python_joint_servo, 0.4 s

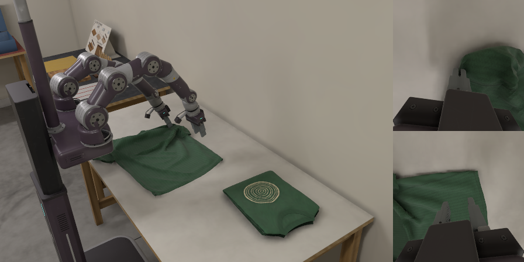R joints -4 45 24 76 1 21 -5, 574 -155 169, 24 2 -97, 14 -99 1, 39. L joints 9 65 42 37 34 21 -50, 605 235 30, 34 -14 -93, -19 -98 8, 3. Torso joints 826. Base. Camera -288 -1581 1137, 44 75 -50, 84 -54 -6
right.servo_j([-0.062, 0.783, 0.416, 1.322, 0.018, 0.372, -0.092])
right.gripper.move(0.039)
left.servo_j([0.165, 1.130, 0.740, 0.640, 0.589, 0.360, -0.865])
left.gripper.move(0.003)
torso.move(0.826)
base.move(0.000, 0.000, 0.000)

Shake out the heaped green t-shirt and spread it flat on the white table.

right.servo_j([0.005, 0.973, 0.377, 1.151, 0.012, 0.370, -0.133])
left.servo_j([0.164, 1.131, 0.739, 0.641, 0.587, 0.358, -0.863])
